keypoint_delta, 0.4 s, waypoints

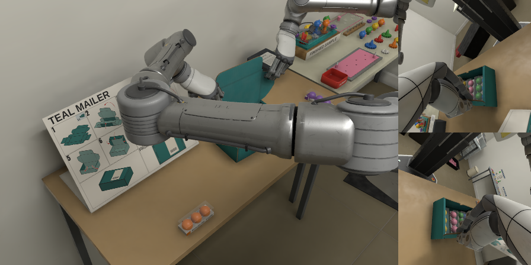R 254 747 1098, -40 92 1, -2 0 -100, 1, tips 17 39 134, 25 52 135, 7 60 135, -11 68 131. L 22 748 928, 11 92 38, -96 0 28, 1, tips 17 -41 134, 24 -54 134, 7 -61 136, -12 -70 131. Base. Camera 916, 0 68 73, 100 0 0

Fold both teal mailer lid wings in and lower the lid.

R494498474518505514510505524t500514495i499493497m500495497r500499499 L526498499481504486473504497t499488496i499503498m499506498r500501500 B500500500
